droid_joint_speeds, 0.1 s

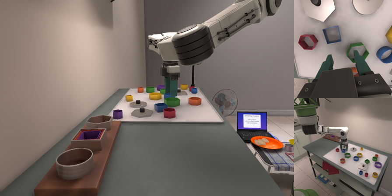R joints -59 67 98 122 -67 -95 -96, 657 -37 80, 0 0 -100, 53 -85 0, 59. Torso joints 435. Base. Camera 487 877 289, 29 -93 -25, -96 -29 -3

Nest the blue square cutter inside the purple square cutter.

[0.02, -0.10, 0.10, -0.07, 0.13, 0.05, -0.03, 0.37, 0.000, 0.000, 0.000, 0.00]
